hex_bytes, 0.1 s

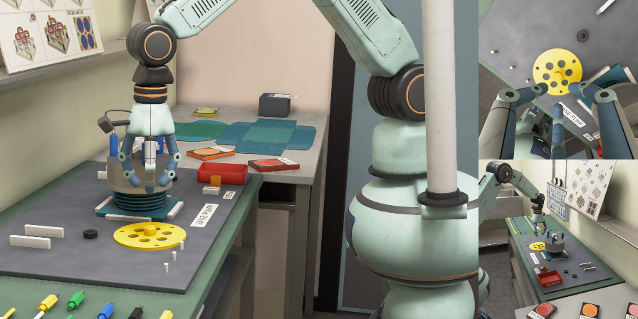R -154 346 1188, -1 100 0, -14 0 99, 37, tips 0 -27 146, 24 14 147, -23 13 146. Base. Camera 465, 1 24 97, 100 -3 0

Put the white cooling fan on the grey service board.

80E8376FF800802908BCB800800800800800800800800800800800800
